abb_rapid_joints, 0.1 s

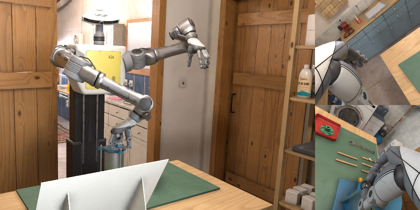R joints 83 28 -97 65 -94 101 -17, 614 -142 182, 0 0 -100, -34 -94 0, 7, tips 17 35 122, 19 68 124, 7 48 68, -11 47 60. L joints 69 97 -40 136 86 -79 62, 521 341 553, 0 0 -100, -100 0 0, 104, tips 9 10 133, 25 -112 135, 7 -113 135, -11 -113 131. Torso joints 932. Base. Camera 1878 -830 626, -81 56 -16, 56 83 4
T_ROB_R: MoveAbsJ [82.8,28.3,-96.7,65.1,-93.7,100.8,-17.5], vmax, fine, tool0;
T_ROB_R: g_MoveTo 7.0;
T_ROB_R: Set_thumb [17.2,35.1,121.8];
T_ROB_R: Set_index [19.0,68.4,123.6];
T_ROB_R: Set_middle [7.4,48.2,68.2];
T_ROB_R: Set_ring [-10.9,47.1,60.2];
T_ROB_L: MoveAbsJ [68.9,97.3,-39.8,136.3,86.2,-79.5,61.8], vmax, fine, tool0;
T_ROB_L: g_MoveTo 103.7;
T_ROB_L: Set_thumb [8.8,9.9,133.1];
T_ROB_L: Set_index [24.9,-112.5,134.8];
T_ROB_L: Set_middle [6.5,-112.5,135.3];
T_ROB_L: Set_ring [-11.4,-113.2,131.3];
Set_torso [931.9];
Set_base [0.0,0.0,0.0];

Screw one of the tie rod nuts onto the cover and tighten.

T_ROB_R: MoveAbsJ [86.2,31.1,-100.7,77.5,-103.7,93.9,-31.5], vmax, fine, tool0;
T_ROB_R: g_MoveTo 6.6;
T_ROB_R: Set_thumb [17.2,34.1,121.7];
T_ROB_R: Set_index [19.0,68.3,124.2];
T_ROB_R: Set_middle [7.4,47.2,74.2];
T_ROB_R: Set_ring [-10.9,45.1,65.2];
Set_base [0.1,0.0,0.0];
